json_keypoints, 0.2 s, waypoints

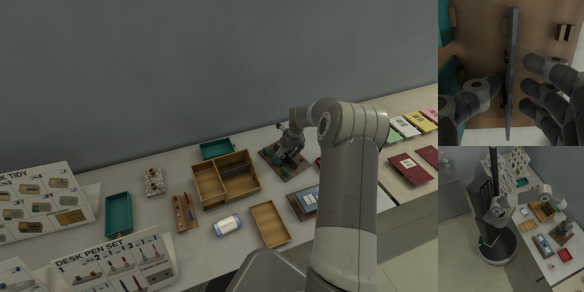R 665 276 56, 10 -4 -99, 93 -34 10, 22, tips 0 -24 176, 30 22 178, 0 21 178, -30 22 178. Base. Head 38 53. Camera -1 202 876, 47 37 -80, 61 -79 0
{"arm": {"points": [653.4, 280.1, 175.1, 645.5, 282.9, 53.6, 684.8, 268.6, 57.9], "thumb": [0.0, -23.9, 175.9], "index": [30.3, 21.7, 178.2], "middle": [0.0, 21.4, 177.8], "ring": [-30.3, 21.8, 178.1]}, "base": [0.0, 0.0, 0.000], "head": [0.662, 0.926]}

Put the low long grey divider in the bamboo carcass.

{"arm": {"points": [653.5, 280.6, 175.2, 649.4, 281.7, 54.1, 681.0, 270.3, 57.7], "thumb": [0.0, -18.9, 175.9], "index": [30.3, 16.7, 178.2], "middle": [0.0, 17.4, 177.8], "ring": [-30.3, 16.8, 178.1]}, "base": [0.1, 0.0, 0.000], "head": [0.664, 0.926]}
